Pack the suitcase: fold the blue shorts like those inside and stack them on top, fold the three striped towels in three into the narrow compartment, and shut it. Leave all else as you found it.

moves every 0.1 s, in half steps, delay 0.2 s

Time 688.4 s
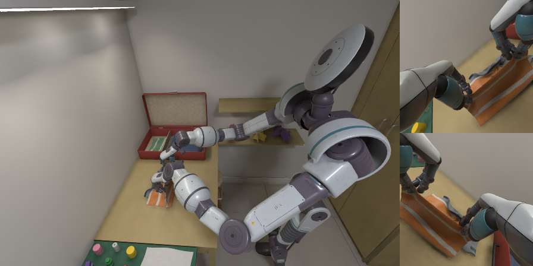C534 R434734484496600500401496490000t522547653i535564655m505562653e567699530 L430734437496600501596504472000t524456654i532436655m506439652e527683336

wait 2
L498500500
R494500501 L492500500
R485502503 L485500501
R475504503500500502500 L475502501
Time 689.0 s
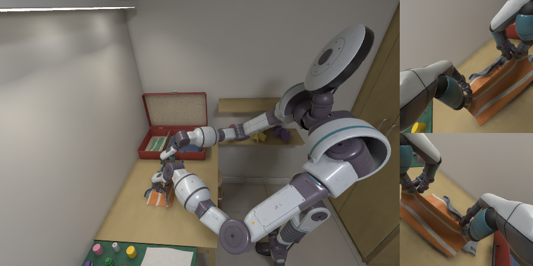C534 R434734484496600500401496490000t522547653i535564655m505562653e567699530 L430734437496600501596504472000t524456654i532436655m506439652e527683336

R469504503 L469506501
R464504504 L464506504500502502500
R462506506 L462508504
R462510506500500502500 L462510504
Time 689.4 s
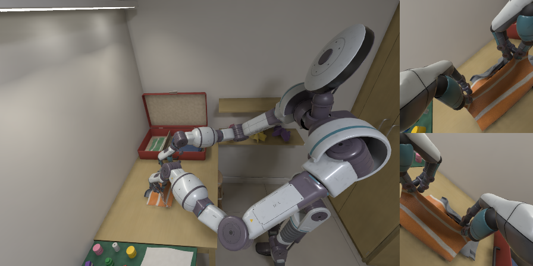C534 R428735485496600499401495490000t522547653i535564655m505562653e562697527 L424734437496600501596504472000t524456654i532436655m506439652e525682340

R462510504 L462512504e487490524
R464512504 L462512504e486488526
R464514504 L464516504e490490528
R464516504500500500500 L466518505500500500500
